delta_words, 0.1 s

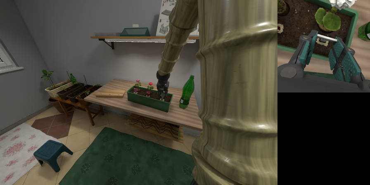R 202 417 665, 19 90 40, 90 1 -44, 37. Base. Head -28 31. Camera 579, 0 52 86, 100 0 0

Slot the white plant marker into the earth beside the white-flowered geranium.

R down 9 tipnear 1 close 5 B500500500 E501500
